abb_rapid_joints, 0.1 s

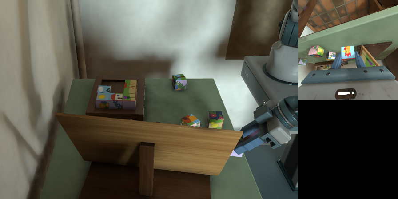R joints -58 30 14 126 -73 50 -34, 336 342 74, 63 -15 -76, 25 97 1, 39. Torso joints 400. Camera 614 897 612, -7 -81 -58, -100 7 3
MoveAbsJ [-58.1,29.5,14.1,126.0,-72.7,50.0,-33.6], vmax, fine, tool0;
g_MoveTo 38.7;
Set_torso [399.7];

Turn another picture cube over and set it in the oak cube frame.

MoveAbsJ [-47.2,23.1,16.4,127.9,-62.2,41.6,-49.5], vmax, fine, tool0;
g_MoveTo 28.7;
